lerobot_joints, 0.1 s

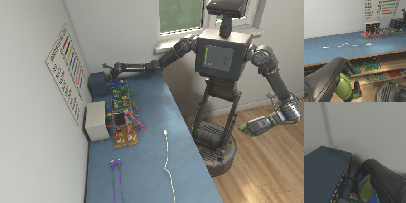R joints 6 46 36 69 -9 -81 105, 285 -807 64, 33 -37 -87, -74 -68 1, 1, tips 17 35 107, 18 56 109, 7 45 63, -10 44 56, -23 42 51. L joints 6 40 14 114 85 -95 -3, 362 258 137, -29 -41 -86, -82 57 0, 15, tips 17 -26 107, 17 -68 108, 7 -44 74, -10 -40 66, -21 -39 60. Torso joints 426. Base. Camera 1125 266 898, -61 -47 -65, -55 83 -9
{"right_j1.pos": 5.8, "right_j2.pos": 45.9, "right_j3.pos": 36.5, "right_j4.pos": 69.3, "right_j5.pos": -9.2, "right_j6.pos": -80.6, "right_j7.pos": 104.9, "right_grip.pos": 1, "right_thumb_x.pos": 16.6, "right_thumb_y.pos": 34.7, "right_thumb_z.pos": 106.5, "right_index_x.pos": 18.3, "right_index_y.pos": 56.0, "right_index_z.pos": 109.2, "right_middle_x.pos": 6.6, "right_middle_y.pos": 44.8, "right_middle_z.pos": 62.9, "right_ring_x.pos": -9.9, "right_ring_y.pos": 43.7, "right_ring_z.pos": 55.9, "right_little_x.pos": -22.5, "right_little_y.pos": 42.5, "right_little_z.pos": 50.8, "left_j1.pos": 6.5, "left_j2.pos": 40.0, "left_j3.pos": 13.6, "left_j4.pos": 114.5, "left_j5.pos": 85.1, "left_j6.pos": -95.3, "left_j7.pos": -3.3, "left_grip.pos": 16, "left_thumb_x.pos": 17.2, "left_thumb_y.pos": -25.7, "left_thumb_z.pos": 106.7, "left_index_x.pos": 17.3, "left_index_y.pos": -68.0, "left_index_z.pos": 108.0, "left_middle_x.pos": 6.5, "left_middle_y.pos": -43.9, "left_middle_z.pos": 74.1, "left_ring_x.pos": -10.1, "left_ring_y.pos": -40.1, "left_ring_z.pos": 66.2, "left_little_x.pos": -21.5, "left_little_y.pos": -38.7, "left_little_z.pos": 59.9, "t1.pos": 426.2, "forward.pos": 0.0, "left.pos": 0.0, "turn_left.pos": 0.0}

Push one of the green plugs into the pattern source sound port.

{"right_j1.pos": 5.7, "right_j2.pos": 46.0, "right_j3.pos": 36.5, "right_j4.pos": 69.3, "right_j5.pos": -9.2, "right_j6.pos": -80.6, "right_j7.pos": 104.9, "right_grip.pos": 0, "right_thumb_x.pos": 18.5, "right_thumb_y.pos": 43.0, "right_thumb_z.pos": 102.3, "right_index_x.pos": 20.3, "right_index_y.pos": 47.0, "right_index_z.pos": 103.7, "right_middle_x.pos": 6.6, "right_middle_y.pos": 44.8, "right_middle_z.pos": 61.9, "right_ring_x.pos": -9.9, "right_ring_y.pos": 43.7, "right_ring_z.pos": 55.0, "right_little_x.pos": -22.2, "right_little_y.pos": 42.4, "right_little_z.pos": 50.8, "left_j1.pos": 6.4, "left_j2.pos": 40.0, "left_j3.pos": 13.6, "left_j4.pos": 114.5, "left_j5.pos": 85.1, "left_j6.pos": -95.2, "left_j7.pos": -3.3, "left_grip.pos": 16, "left_thumb_x.pos": 17.3, "left_thumb_y.pos": -25.4, "left_thumb_z.pos": 106.9, "left_index_x.pos": 17.8, "left_index_y.pos": -68.2, "left_index_z.pos": 107.8, "left_middle_x.pos": 6.5, "left_middle_y.pos": -44.1, "left_middle_z.pos": 73.5, "left_ring_x.pos": -10.1, "left_ring_y.pos": -40.2, "left_ring_z.pos": 66.1, "left_little_x.pos": -21.2, "left_little_y.pos": -38.7, "left_little_z.pos": 60.0, "t1.pos": 426.2, "forward.pos": -0.1, "left.pos": 0.0, "turn_left.pos": 0.0}
